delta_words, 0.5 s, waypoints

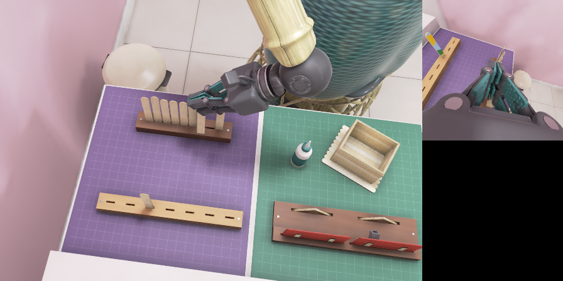R 2 720 401, -76 65 8, 11 1 99, 1. Camera 899, 3 91 41, 100 -3 0

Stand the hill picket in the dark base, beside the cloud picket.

R right 1 down 9 away 21 tipaway 0 close 1
